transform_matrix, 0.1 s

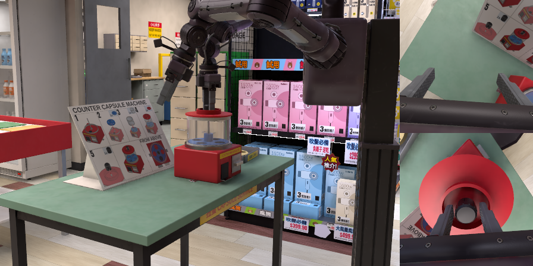R 468 24 252, -1 -1 -100, -61 79 0, 43. L 533 309 304, 41 7 -91, 17 -98 0, 106. Base. Camera 66 1577 420, 27 -95 -16, -96 -27 1
right matrix: -0.790 -0.613 -0.005 0.468 -0.613 0.790 -0.006 0.024 0.008 -0.002 -1.000 0.252; gripper: 0.043
left matrix: 0.893 0.173 0.415 0.533 0.158 -0.985 0.069 0.309 0.421 0.004 -0.907 0.304; gripper: 0.106
base: 0.000 0.000 0.000

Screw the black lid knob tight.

right matrix: -0.434 -0.901 -0.003 0.468 -0.901 0.434 -0.009 0.025 0.009 -0.002 -1.000 0.253
left matrix: 0.893 0.173 0.415 0.533 0.159 -0.985 0.069 0.309 0.420 0.005 -0.907 0.304
